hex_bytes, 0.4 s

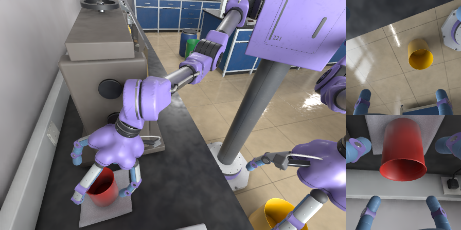R -169 444 219, -45 87 -21, -26 -36 -90, 134, tips 0 -77 179, 76 0 179, 1 76 179, -76 0 179. L 319 384 151, 0 100 0, -67 0 74, 195, tips 0 110 179, 110 0 179, 0 -110 179, -110 0 179. Camera 569, 5 67 74, 100 -8 0

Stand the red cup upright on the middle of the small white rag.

7A78604A38008008004DD800800800800800800800800800800800800800800800800800800000800800800800800800800800800800800800
